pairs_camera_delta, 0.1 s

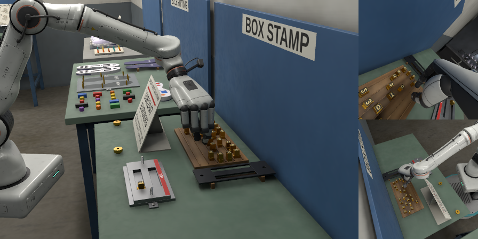R 67 54 1239, 7 95 31, 52 23 -82, 5, tips 21 47 177, 23 86 178, 9 61 105, -14 57 94, -30 55 85. Base. Camera 563, -4 -94 -35

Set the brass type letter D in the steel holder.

position x=+21 y=-6 z=+25 rotation rx=+0.3 ry=+7.9 rz=+3.1 grip=+1 thumb thumb_x=+0 thumb_y=+0 thumb_z=+0 index index_x=+0 index_y=+0 index_z=+0 middle middle_x=-1 middle_y=+0 middle_z=-1 ring ring_x=+0 ring_y=+0 ring_z=+0 little little_x=+0 little_y=+0 little_z=+0 | base forward=+0 left=+0 turn_left=+0.0
